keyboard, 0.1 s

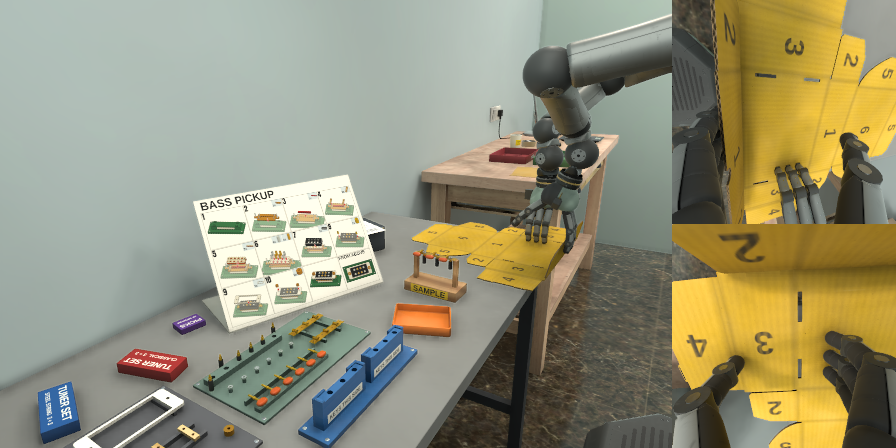R 618 497 1380, -1 100 -1, -59 -1 -81, 92, tips 0 -56 145, 23 54 146, 0 53 146, -23 54 146. L 547 439 1211, -25 95 17, -77 -30 56, 126, tips 0 76 145, 23 -72 147, 0 -72 147, -23 -73 147. Base. Camera 516, -1 31 95, 100 4 0

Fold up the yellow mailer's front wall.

R> z6 middle 0 1 0 L> a10 f5 w8 k2 l3
